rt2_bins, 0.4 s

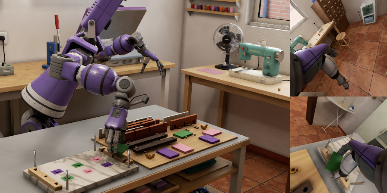R 266 -730 67, 0 0 -100, -37 -93 0, 69, tips 15 5 124, 24 90 126, 7 90 125, -10 42 56. L 455 302 121, 0 0 -100, -100 0 0, 96, tips 15 12 123, 21 -106 124, 4 -106 125, -13 -107 122. Base. Camera 267 -2145 654, 6 96 -27, 100 -5 4

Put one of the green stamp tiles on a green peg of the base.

0 71 97 128 128 128 80 110 128 128 128 128 128 128 128 128 128 128 128 128 128 128 128 128 128 128 0 128 128 128 128 128 128 128 128 128 128 128 128 128 128 128
